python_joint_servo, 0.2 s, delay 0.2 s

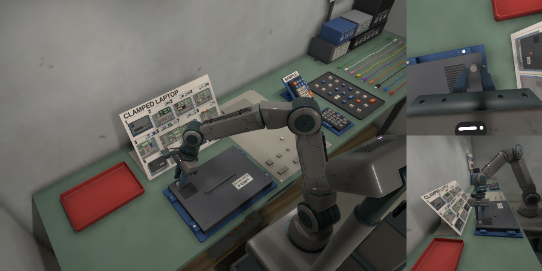R joints 7 22 53 102 -4 50 -44, 448 338 75, 2 34 -94, 100 -4 0, 25. Torso joints 326. Base. Camera -131 597 986, 58 -37 -73, -56 -83 -2
arm.servo_j([0.125, 0.386, 0.918, 1.775, -0.076, 0.878, -0.771])
arm.gripper.move(0.025)
torso.move(0.326)
base.move(0.000, 0.000, 0.000)

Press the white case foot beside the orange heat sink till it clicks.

arm.servo_j([0.108, 0.382, 0.893, 1.823, -0.062, 0.788, -0.694])
